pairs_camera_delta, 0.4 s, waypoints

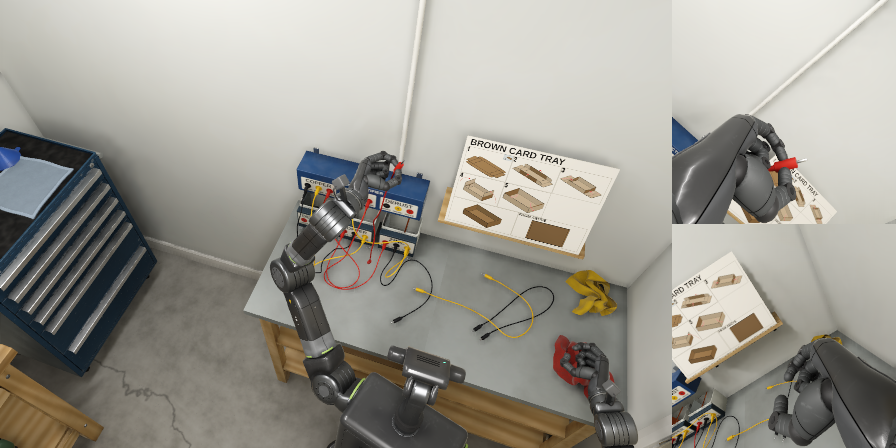R 599 327 1278, -53 -34 78, 81 -48 34, 9, tips 17 29 106, 18 64 108, 6 43 74, -10 40 66, -22 39 59. L 152 -131 1152, 97 -17 15, 23 78 -58, 1, tips 16 -34 107, 20 -56 108, 7 -46 63, -10 -44 56, -22 -42 51. Base. Camera 1602, -1 -59 -81

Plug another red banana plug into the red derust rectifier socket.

R: position x=+3 y=-2 z=+4 rotation rx=-0.2 ry=+0.0 rz=+0.1 thumb thumb_x=+0 thumb_y=+0 thumb_z=+0 index index_x=+0 index_y=+0 index_z=+0 middle middle_x=+0 middle_y=+0 middle_z=+0 ring ring_x=+0 ring_y=+0 ring_z=+0 little little_x=+0 little_y=+0 little_z=+0 | L: position x=+4 y=-3 z=+5 rotation rx=-0.3 ry=-0.2 rz=+0.0 grip=-1 thumb thumb_x=+1 thumb_y=-9 thumb_z=-4 index index_x=+0 index_y=+8 index_z=-5 middle middle_x=+0 middle_y=+0 middle_z=+0 ring ring_x=+0 ring_y=+0 ring_z=+0 little little_x=+0 little_y=+0 little_z=-1 | base forward=+0 left=+0 turn_left=+0.0
